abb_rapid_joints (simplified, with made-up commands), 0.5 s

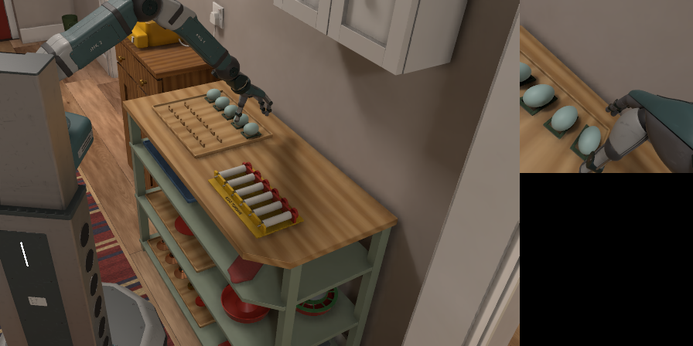R joints 50 54 84 5 4, 506 -509 82, 3 3 -100, 59 -80 0, 96, tips 15 -10 124, 21 101 126, 4 103 125. Torso joints 633. Base. Camera -1063 -580 976, 81 1 -59, 6 -100 6
MoveAbsJ [50.3,54.4,83.8,4.8,4.0], v10, fine, tool0;
g_MoveTo 96.0;
Set_thumb [15.1,-9.5,123.8];
Set_index [20.6,101.3,125.7];
Set_middle [4.3,102.9,125.1];
Set_torso [633.4];
Set_base [0.0,0.0,0.0];

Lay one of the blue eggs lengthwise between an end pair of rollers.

MoveAbsJ [50.5,58.9,82.3,1.6,4.6], v80, fine, tool0;
g_MoveTo 64.2;
Set_thumb [15.3,10.1,124.4];
Set_index [21.5,88.8,125.2];
Set_middle [4.4,83.0,125.1];
